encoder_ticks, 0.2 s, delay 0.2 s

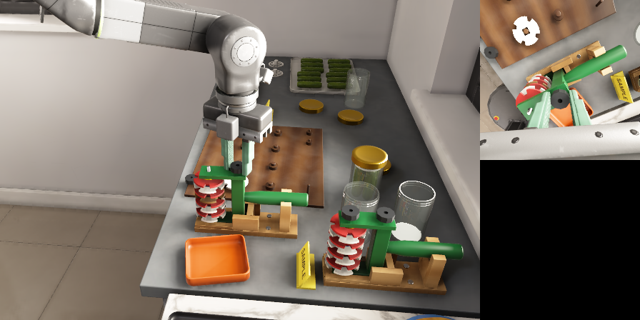R joints 30 47 59 0 74 141, 555 -367 146, 0 0 -100, 15 -99 0, 27. Torso joints 426. Base. Camera 28 -770 596, 67 50 -55, 60 -80 -1
2395,2580,2722,2048,2890,3653,27,426,0,0,2048

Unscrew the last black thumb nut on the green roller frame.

2395,2582,2719,2050,2894,3097,17,426,0,0,2048
